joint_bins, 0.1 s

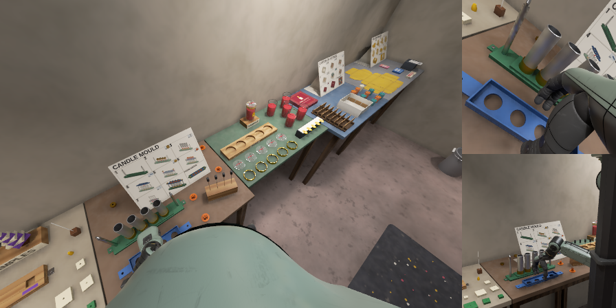R joints -60 -17 124 -19 -75 32, 304 295 43, 0 0 -100, 88 48 0, 70, tips 19 11 149, 31 101 150, 8 101 150, -13 48 79. Torso joints 699. Base. Camera 105 -13 874, 62 -11 -78, -17 -99 0

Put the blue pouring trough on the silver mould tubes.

128 128 125 128 131 129 141 128 131 128 128 126 128 128 125 128 128 128 128 128 128 128 128
